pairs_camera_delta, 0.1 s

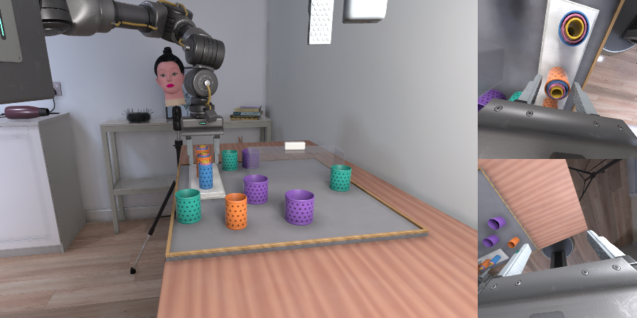R 71 -103 215, 1 96 27, -6 27 -96, 110. L -98 2 822, 1 96 27, -99 5 -15, 58. Camera 1094, -1 -96 -27

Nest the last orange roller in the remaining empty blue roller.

R: position x=+0 y=+0 z=+0 | L: position x=-1 y=-2 z=-1 rotation rx=-0.1 ry=+0.0 rz=-0.1
